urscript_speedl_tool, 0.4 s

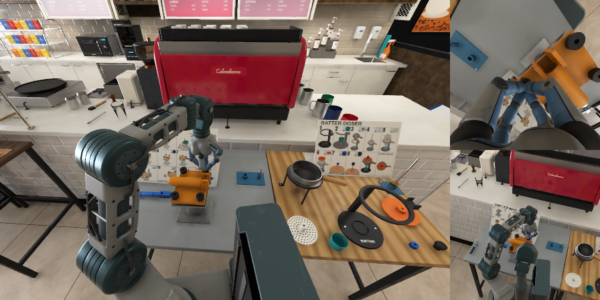R -82 506 510, 0 100 0, -100 0 6, 5, tips 0 -12 156, 11 0 157, 0 12 157, -12 0 157. Base. Head -98 39. Camera 723, 0 64 77, 100 0 0

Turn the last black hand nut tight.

speedl(in_tool([0.001, 0.001, 0.001, 0.00, 0.00, -1.71]), a=5)
rq_move(255)
set_thumb([0.000, 0.000, 0.000])
set_index([0.000, 0.000, 0.000])
set_middle([0.000, 0.000, 0.000])
set_ring([0.000, 0.000, 0.000])
set_base([0.000, 0.000, 0.000])
set_head([0.00, 0.00])
